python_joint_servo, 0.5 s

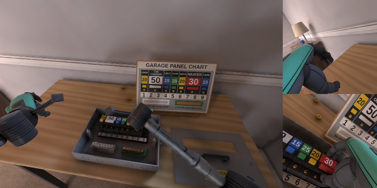R joints 27 13 -48 110 -6 -95 61, 456 -12 74, 3 6 -100, 98 -22 1, 38, tips 15 18 124, 24 71 125, 6 71 124, -10 43 56, -22 42 51. L joints 2 71 -16 136 -3 -84 102, 464 359 197, 52 17 -84, -57 -66 -48, 48, tips 15 -15 124, 24 -78 125, 6 -78 125, -10 -40 66, -21 -39 60. Torso joints 287. Base. Camera 118 -6 555, 75 -5 -66, -6 -100 0
right.servo_j([0.476, 0.220, -0.832, 1.921, -0.104, -1.650, 1.065])
right.gripper.move(0.038)
right.move_thumb(0.015, 0.018, 0.124)
right.move_index(0.024, 0.071, 0.125)
right.move_middle(0.006, 0.071, 0.124)
right.move_ring(-0.010, 0.043, 0.056)
right.move_little(-0.022, 0.042, 0.051)
left.servo_j([0.043, 1.243, -0.281, 2.375, -0.058, -1.469, 1.772])
left.gripper.move(0.048)
left.move_thumb(0.015, -0.015, 0.124)
left.move_index(0.024, -0.078, 0.125)
left.move_middle(0.006, -0.078, 0.125)
left.move_ring(-0.010, -0.040, 0.066)
left.move_little(-0.021, -0.039, 0.060)
torso.move(0.287)
base.move(0.000, 0.000, 0.000)

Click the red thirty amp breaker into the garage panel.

right.servo_j([0.479, 0.218, -0.837, 1.945, -0.115, -1.680, 1.057])
right.gripper.move(0.023)
right.move_thumb(0.018, 0.054, 0.113)
right.move_index(0.022, 0.053, 0.120)
right.move_middle(0.006, 0.054, 0.119)
right.move_little(-0.021, 0.042, 0.051)
left.servo_j([0.039, 1.249, -0.275, 2.380, -0.054, -1.471, 1.775])
left.move_index(0.024, -0.077, 0.125)
left.move_little(-0.021, -0.039, 0.059)
